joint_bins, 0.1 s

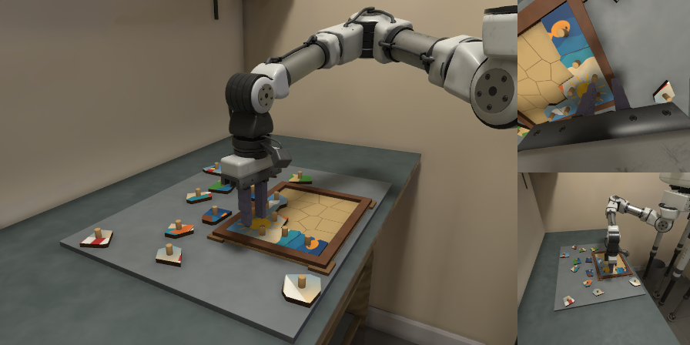R joints 43 103 -99 124 96 -75 91, 620 119 74, 0 0 -100, 20 98 0, 28. Torso joints 632. Base. Camera 294 650 390, 48 -81 -35, -86 -50 -1

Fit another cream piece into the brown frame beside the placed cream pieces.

121 127 126 113 130 128 121 65 129 128 128 128
